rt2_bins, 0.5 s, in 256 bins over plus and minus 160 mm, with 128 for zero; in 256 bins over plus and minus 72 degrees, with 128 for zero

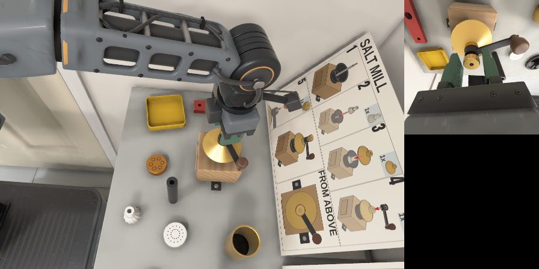R 669 159 931, 0 0 -100, 27 -96 0, 35. Camera 596 -111 1380, 5 49 -87, 100 5 8

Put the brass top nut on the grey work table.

0 128 128 128 128 128 23 159
